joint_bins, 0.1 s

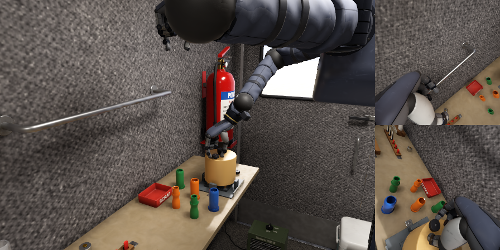R joints 75 23 -117 103 27 -45 75, 457 14 914, -1 0 -100, 77 64 -1, 18, tips 15 24 125, 15 70 126, 7 43 71, -10 40 63, -21 39 57. L joints 90 72 -53 130 82 -98 54, 426 279 1315, 0 0 -100, -100 0 0, 29, tips 15 -17 125, 15 -77 126, 6 -44 74, -10 -40 66, -21 -39 60. Torso joints 846. Base. Camera -20 852 1305, 57 -78 -27, -81 -58 -2

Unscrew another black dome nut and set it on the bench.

120 120 135 127 125 92 160 46 128 128 128 128 128 128 128 128 129 128 128 128 129 128 130 128 127 128 128 128 127 129 77 128 128 128 128 128 128 128 128 128 128 128 128 128 128 128 128 128 128 128
